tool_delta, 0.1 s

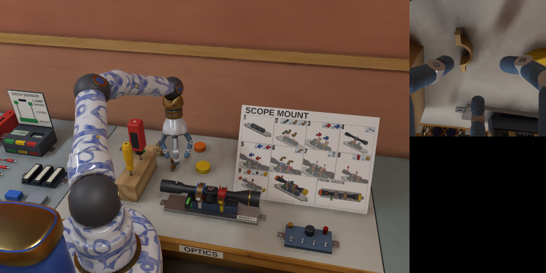R -123 862 1113, 1 97 -25, 89 -12 -44, 59, tips 0 -39 147, 32 18 147, -32 19 147. Base. Camera 915, -2 57 82, 100 3 0

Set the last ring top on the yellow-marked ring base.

R502498496513511530525t500488500i511506500m489507500 B500500500
